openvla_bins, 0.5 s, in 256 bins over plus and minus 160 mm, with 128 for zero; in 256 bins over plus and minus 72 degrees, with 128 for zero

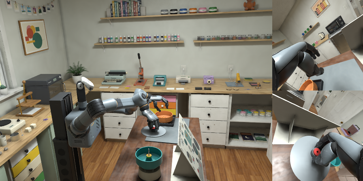R 114 254 1545, 5 95 31, 65 21 -73, 25, tips 16 23 123, 25 66 125, 6 64 124, -13 42 57. L 207 138 1797, 49 82 30, -87 49 8, 44, tips 16 -17 123, 26 -77 125, 6 -77 125, -15 -77 121. Base. Camera 943, -5 -95 -31

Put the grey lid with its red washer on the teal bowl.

108 144 45 129 140 132 28 128 128 128 128 128 128 128 128 128 128 128 128 128 128 128 128 128 128 117 128 128 128 128 128 128 128 128 128 128 128 128 128 128 128
